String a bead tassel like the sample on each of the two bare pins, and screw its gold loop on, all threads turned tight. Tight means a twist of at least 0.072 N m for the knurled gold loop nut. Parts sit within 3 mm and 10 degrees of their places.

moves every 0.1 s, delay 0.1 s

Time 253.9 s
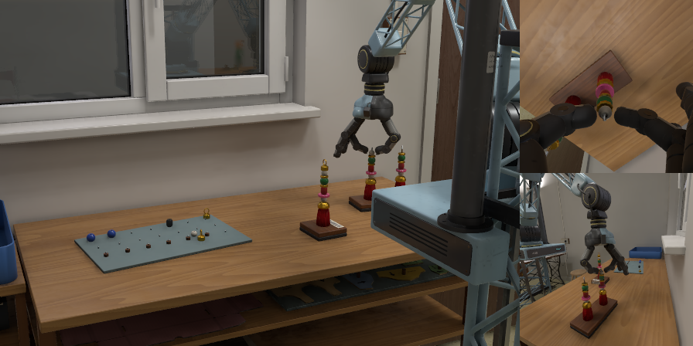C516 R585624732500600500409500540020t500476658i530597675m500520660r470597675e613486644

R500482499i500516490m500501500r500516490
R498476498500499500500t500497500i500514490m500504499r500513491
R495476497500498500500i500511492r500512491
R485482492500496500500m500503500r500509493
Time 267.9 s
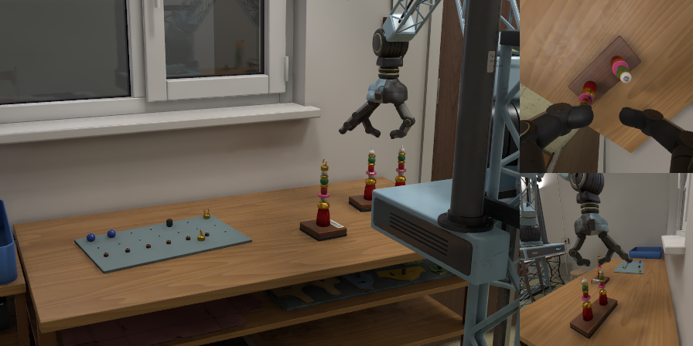C516 R592614735500600500413500550029t500473657i530624657m500525660r470624658e616483641

R451512486500499500500
R451511486500499500500r500503497
R451511486500499500500
R451512486
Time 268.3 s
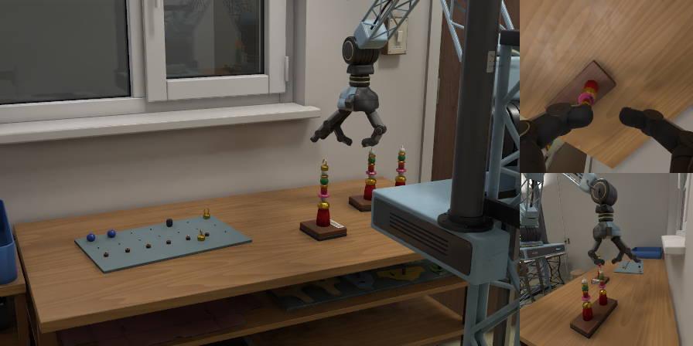C516 R570619729500600500413500548030t500473658i530624657m500525660r470622659e606484641

R451512486500499501500
R451512487500498501500
R451511487
R451512486500499500500
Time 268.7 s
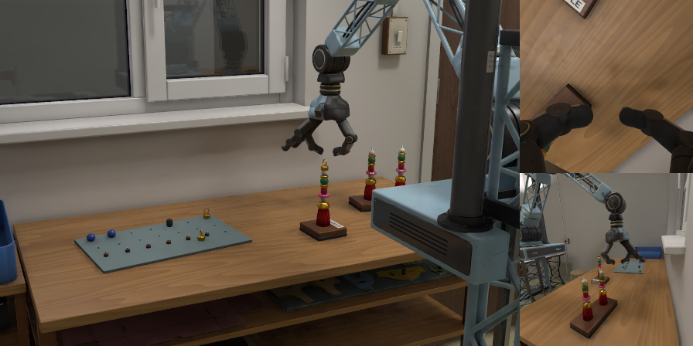C516 R549624723500600500412500547030t500472658i530624657m500525660r470622659e595487642

R451512486
R451511486500499500500
R451512486
R451512487501499501500
